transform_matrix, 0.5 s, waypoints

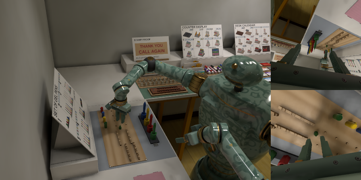R 524 -387 68, 0 0 -100, 44 -90 0, 25. L 385 -7 196, -2 -71 -71, 100 -2 0, 80. Base. Camera 990 510 901, -45 -72 -53, -87 50 5
right matrix: 0.897 0.442 -0.003 0.524 0.442 -0.897 -0.001 -0.387 -0.003 0.000 -1.000 0.068; gripper: 0.025
left matrix: 0.011 1.000 -0.017 0.385 0.707 -0.020 -0.707 -0.007 -0.707 -0.004 -0.707 0.196; gripper: 0.080
base: 0.000 0.000 0.000

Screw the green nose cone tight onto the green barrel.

right matrix: 0.902 0.431 0.001 0.523 0.431 -0.902 -0.001 -0.387 0.001 0.002 -1.000 0.014
left matrix: 0.011 1.000 -0.017 0.385 0.707 -0.020 -0.707 -0.007 -0.707 -0.004 -0.707 0.197
